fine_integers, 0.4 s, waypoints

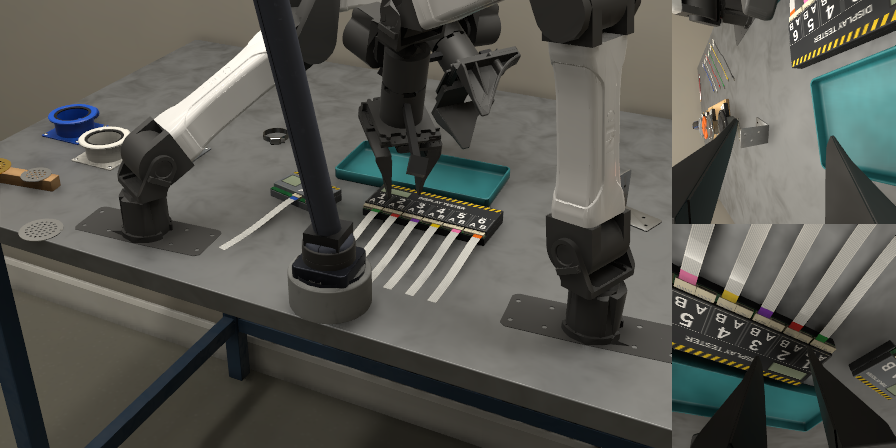R 206 -19 54, 20 15 -97, -59 81 0, 39. L 343 -71 96, -53 -67 -52, 32 41 -86, 75. Camera -841 -388 647, 79 35 -50, 40 -92 -2
20595,-1904,5352,-9013,27605,1161,3859,34253,-7101,9555,-8090,-23504,13257,7490

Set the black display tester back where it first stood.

21239,-3688,5398,-13568,25884,1624,7500,34296,-7131,9634,-8123,-23518,13282,7490
